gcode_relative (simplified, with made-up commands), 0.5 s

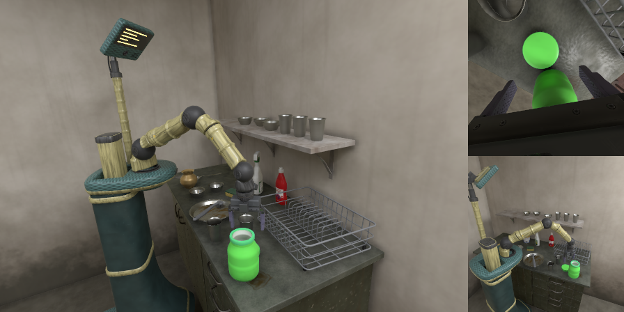R 515 -399 141, 1 -1 -100, 93 -37 2, 110. Camera 394 -1236 658, 10 96 -26, 99 -12 -6

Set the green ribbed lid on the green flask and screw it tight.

G91 G1 X1.8 Y19.3 Z-61.1 A0.5 B0.8 C2.9 S109.8
